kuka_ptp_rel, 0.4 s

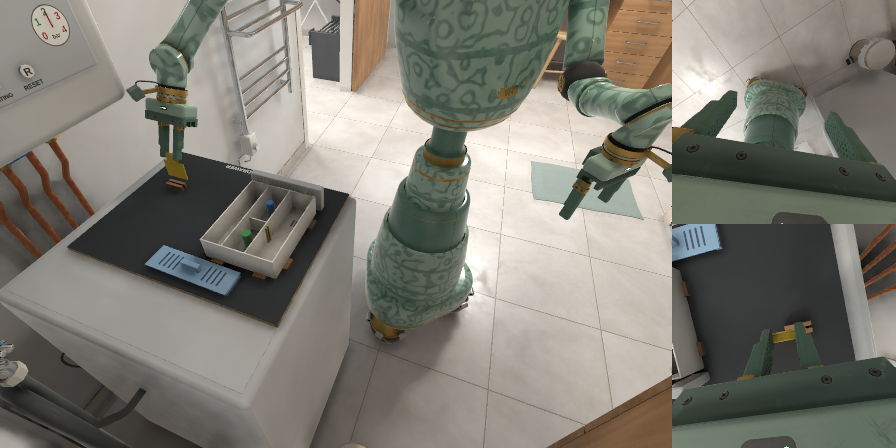R joints 91 140 -141 65 -33 33 101, -151 -741 119, 30 -34 -89, -74 -67 1, 27. L joints 28 -7 -36 85 65 -141 93, 410 17 111, 0 0 -100, 0 -100 0, 110. Torso joints 486. Base. Camera 671 -695 608, -63 31 -71, 44 90 0

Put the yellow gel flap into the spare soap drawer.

R: PTP_REL {A1 -16.44, A2 -0.70, A3 3.08, A4 28.09, A5 6.61, A6 -22.85, A7 15.21}
R: GRIP(0.1)
L: PTP_REL {A1 -0.05, A2 -0.02, A3 0.01, A4 0.10, A5 0.02, A6 -0.11, A7 0.07}
